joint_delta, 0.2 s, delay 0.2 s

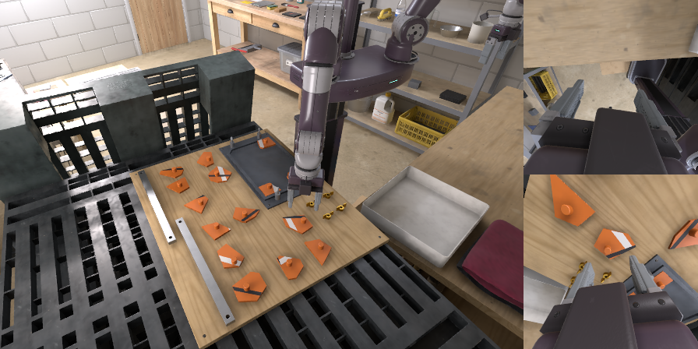R joints 38 47 20 91 0 21 -2, 382 -443 993, 0 0 -100, -59 -81 0, 66. L joints 64 21 0 116 0 43 -64, 219 508 1206, 0 0 -100, 0 -100 0, 94. Torso joints 897. Base. Camera 918 -840 1672, -68 33 -65, 45 89 -1

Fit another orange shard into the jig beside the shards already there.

R493513491478507514500500 B500500500
